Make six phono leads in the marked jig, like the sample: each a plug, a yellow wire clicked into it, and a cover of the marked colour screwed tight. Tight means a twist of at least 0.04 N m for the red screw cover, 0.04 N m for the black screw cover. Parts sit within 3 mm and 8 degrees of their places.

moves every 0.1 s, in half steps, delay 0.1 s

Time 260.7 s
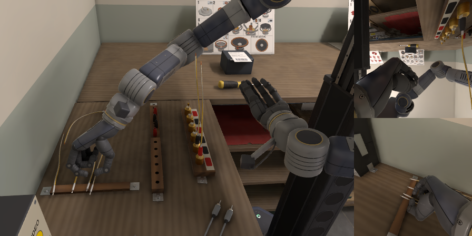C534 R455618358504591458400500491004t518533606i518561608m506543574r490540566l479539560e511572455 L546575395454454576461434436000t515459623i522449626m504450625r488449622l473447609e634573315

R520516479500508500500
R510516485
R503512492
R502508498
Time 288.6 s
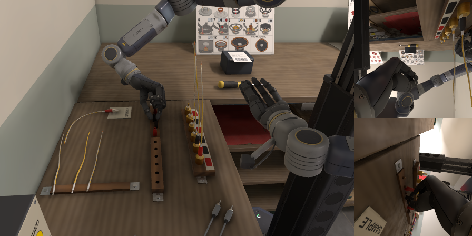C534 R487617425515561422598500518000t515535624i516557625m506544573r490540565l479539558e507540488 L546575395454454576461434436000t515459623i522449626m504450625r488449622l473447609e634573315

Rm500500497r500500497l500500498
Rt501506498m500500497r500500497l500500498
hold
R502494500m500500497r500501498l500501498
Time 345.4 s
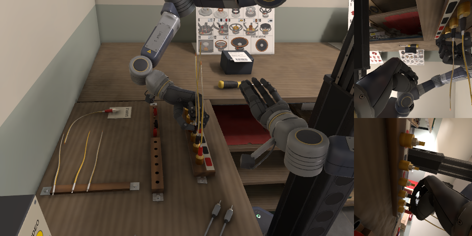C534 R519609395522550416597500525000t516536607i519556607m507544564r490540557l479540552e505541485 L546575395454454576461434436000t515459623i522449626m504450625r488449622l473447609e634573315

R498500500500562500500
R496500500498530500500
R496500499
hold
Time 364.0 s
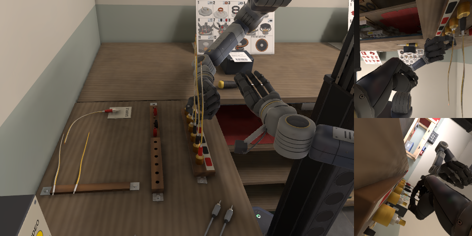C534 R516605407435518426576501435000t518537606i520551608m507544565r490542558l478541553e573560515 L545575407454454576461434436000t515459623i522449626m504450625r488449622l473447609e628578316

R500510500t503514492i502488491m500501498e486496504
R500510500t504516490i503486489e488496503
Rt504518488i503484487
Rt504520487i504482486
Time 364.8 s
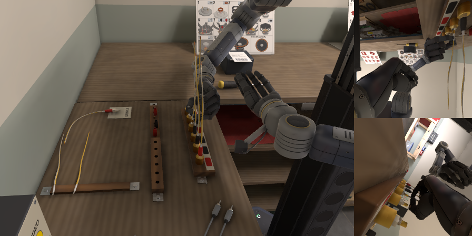C534 R516605407435518426576501435000t516538606i519551609m507545563r490543556l478542551e570559515 L545575407454454576461434436000t515459623i522449626m504450625r488449622l473447609e628578316

hold
hold
hold
hold
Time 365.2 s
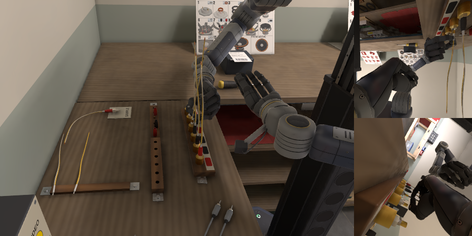C534 R516605407435518426576501435000t516538607i519551609m507545563r490543556l478542551e570559515 L545575407454454576461434436000t515459623i522449626m504450625r488449622l473447609e628578316

hold
hold
hold
hold
R500502500
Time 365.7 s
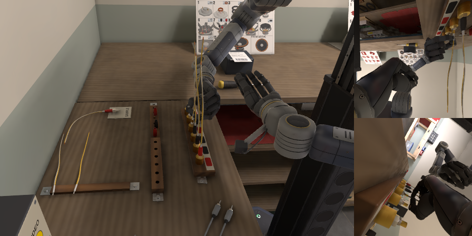C534 R516605407435518426576501435000t516538607i519551609m507545563r490543556l478542551e570559515 L545575407454454576461434436000t515459623i522449626m504450625r488449622l473447609e628578316

R500498500
R500496498
R500494498t506521485i505481483r500500499
R502496500500500502500t505517488i504484487m500500499r500501499l500500499
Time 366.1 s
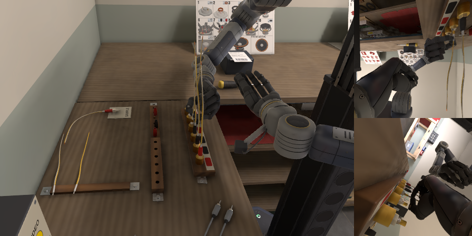C534 R516605407435518426576501435000t517538607i519551609m507545563r490543556l478542551e570558516 L545575407454454576461434436000t515459623i522449626m504450625r488449622l473447609e628578316

Rt505513492i503488491m500501498r500501498
Rt504512493i502490492m500500499r500501499
hold
Rm500500501
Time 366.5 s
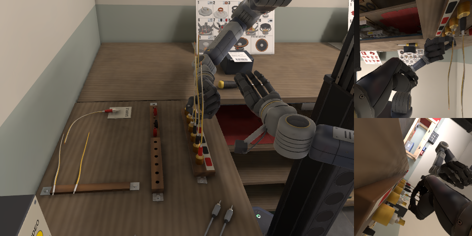C534 R516604407435518426576502435000t517538607i519551609m507546561r490544555l477542550e570558516 L545575407454454576461434436000t515459623i522449626m504450625r488449622l473447609e628578316

hold
hold
hold
Rt502507496i500493495
R500502498t500501499i500499499
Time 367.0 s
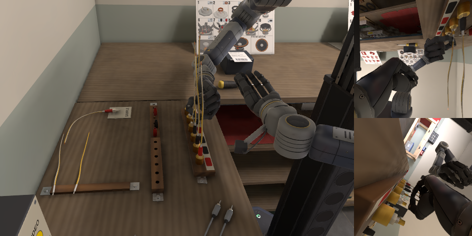C534 R516604407435518426576502435000t517538607i520551609m507546562r490544555l477542550e570558516 L545575407454454576461434436000t515459623i522449626m504450625r488449622l473447609e628578316

Rt501499500i501501500
Rt500497500i500502500
R502500500t500496500i500504500
R504500501t500493500i499510500m500499503r500499502l501498502
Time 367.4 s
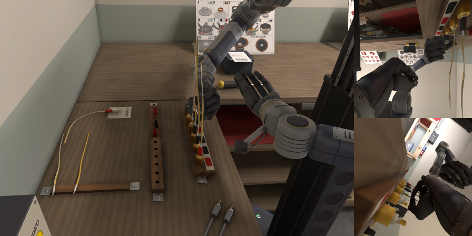C534 R516605407435518426576502435000t518537606i520552608m507546562r490544555l477542550e570558516 L545575407454454576461434436000t515459623i522449626m504450625r488449622l473447609e628578316

R516494512t500497500m500499506r500498506l501498505
R525486525502498500500r500496505l501499504e516464516
R519478542507490495500m500500506r500498506l501499506e489436528
R503474554517480490500i499500499m500500505r500500504
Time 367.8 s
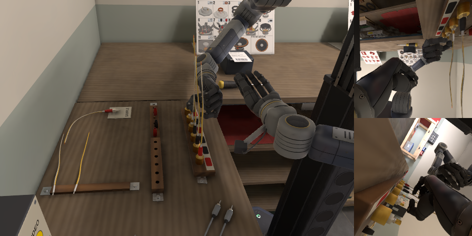C534 R519603410436518426576503435006t517532606i519562608m507545567r490541560l478540554e573554517 L545575407454454576461434436000t515459623i522449626m504450625r488449622l473447609e628578316

R475472558525470487500m500499505r500500504l500499504
R450472555530462484500l500500502
R438474548532458484500r500500502
R439476540532460484500r500500501
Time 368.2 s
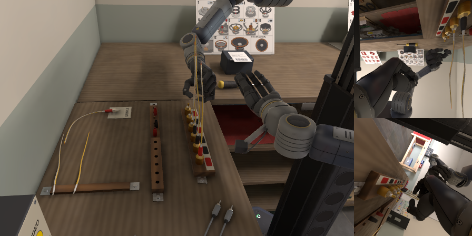C534 R515598422456538419588504454006t517532606i518562608m507544573r490540565l478539559e555533522 L545575407454454576461434436000t515459623i522449626m504450625r488449622l473447609e628579316

R447480529530464484500
R458484521527468487500
R477490511515480494500
hold
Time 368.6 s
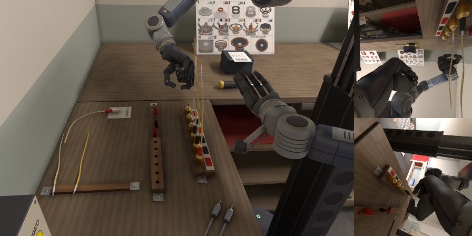C534 R504595430485560421598501482005t517532606i518562608m507543574r490540566l478539559e531518513 L545575407454454576461434436000t515459623i522449626m504450625r488449622l473447609e628579316

hold
hold
hold
hold
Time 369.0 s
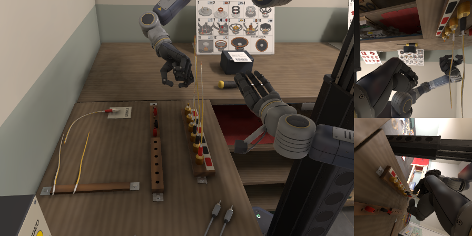C534 R503594430487562422599501484005t517532606i518562608m507543574r490540566l478539559e529517512 L545575407454454576461434436000t515459623i522449626m504450625r488449622l473447609e628579316

Rt500499501i499501502
Rt501492509i498510511
Rt501477517i497526517
Rt499464515i497535513
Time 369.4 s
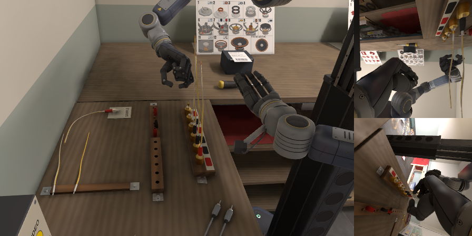C534 R503595430487562422599501484010t518530609i517565612m507543574r490540566l478539559e529517512 L545575407454454576461434436000t515459623i522449626m504450625r488449622l473447609e628579316

Rt500466507i500528504
Rt498479500i501516498
Rt498491498
hold
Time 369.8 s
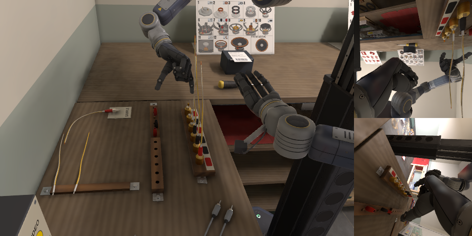C534 R503595430487561422599501484068t517490624i515602625m507544574r490540566l478539559e529517512 L545575407454454576461434436000t515459623i522449626m504450625r488449622l473447609e628579316

hold
hold
R496504502500496500500t500510502i500491502
R493508505500494500500t500518502i500483502
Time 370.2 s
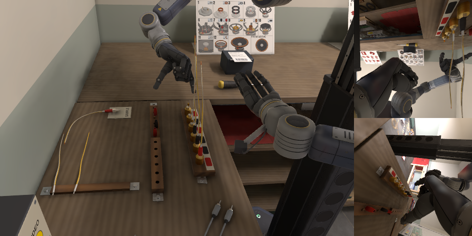C534 R503595430487561422599501485071t515488623i515605624m507544574r490540566l478539559e529517512 L545575407454454576461434436000t515459623i522449626m504450625r488449622l473447609e628579316

R489510505500492500500i500484501
R487510506500490500500t500511500i500489500
R485512508500490500500t499511500i500490500
R483516510502490500500t500513500i500489500
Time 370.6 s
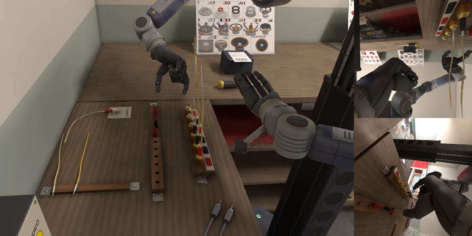C534 R500597432493561421600500491043t516507625i515586626m507544574r490540566l478539559e526519510 L545575407454454576461434436000t515459623i522449626m504450625r488449622l473447609e628579316

R481518510502490500500t500511500i500489500
R479518511500488500500t500509500i500488500
R479518511500488500500t500509500i500487500
R479518511500488500500t500510500i500494500
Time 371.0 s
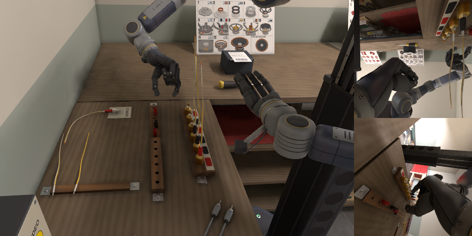C534 R496601434500561421600500500022t515520625i515571626m507544574r490540566l478539559e521523506 L545575407454454576461434436000t515459623i522449626m504450625r488449622l473447609e628579316

R479516511500490500500t500501499i500497499
R479516511500490502500t501511497i502487497m500500499r500500499l501500499
R481516510500488502500t500503500i500498500m500500501r500500501l501500500
R481516510500490500500t501511498i501492498m500500499r500500499
